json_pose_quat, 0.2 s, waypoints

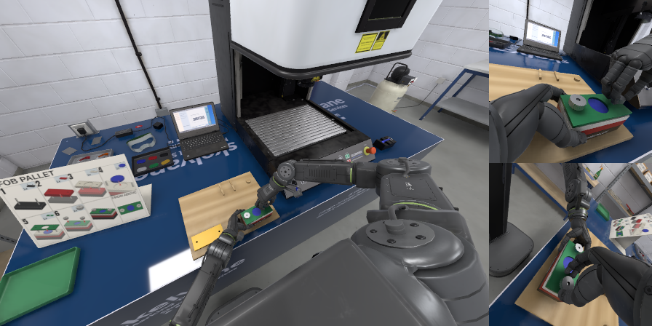R 391 -272 88, 0 -10 -99, 6 99 -10, 27, tips 12 19 104, 19 58 105, 5 59 105, -8 35 48, -18 35 43. L 390 -182 40, 0 -84 -55, -100 0 0, 52, tips 13 -8 104, 20 -73 105, 5 -73 105, -8 -36 47, -18 -35 43. Base. Head -26 47. Camera 125 -38 723, 61 -30 -73, -44 -90 0
{"right": {"position": [0.391, -0.272, 0.088], "rotation": [0.001, -0.032, -0.998, 0.051], "gripper": 0.027, "thumb": [0.012, 0.019, 0.104], "index": [0.019, 0.058, 0.105], "middle": [0.005, 0.059, 0.105], "ring": [-0.008, 0.035, 0.048], "little": [-0.018, 0.035, 0.043]}, "left": {"position": [0.390, -0.182, 0.040], "rotation": [0.337, 0.623, -0.620, 0.337], "gripper": 0.052, "thumb": [0.013, -0.008, 0.104], "index": [0.020, -0.073, 0.105], "middle": [0.005, -0.073, 0.105], "ring": [-0.008, -0.036, 0.047], "little": [-0.018, -0.035, 0.043]}, "base": [0.000, 0.000, 0.000], "head": [-0.453, 0.821]}

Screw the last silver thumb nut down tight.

{"right": {"position": [0.391, -0.273, 0.086], "rotation": [-0.013, 0.279, -0.959, 0.043], "gripper": 0.023, "thumb": [0.013, 0.025, 0.103], "index": [0.019, 0.055, 0.105], "middle": [0.005, 0.057, 0.104], "ring": [-0.008, 0.034, 0.055], "little": [-0.017, 0.033, 0.049]}, "left": {"position": [0.389, -0.182, 0.041], "rotation": [0.338, 0.622, -0.622, 0.336], "gripper": 0.038, "thumb": [0.012, -0.019, 0.104], "index": [0.020, -0.066, 0.105], "middle": [0.006, -0.065, 0.104], "ring": [-0.008, -0.037, 0.047], "little": [-0.018, -0.035, 0.042]}}
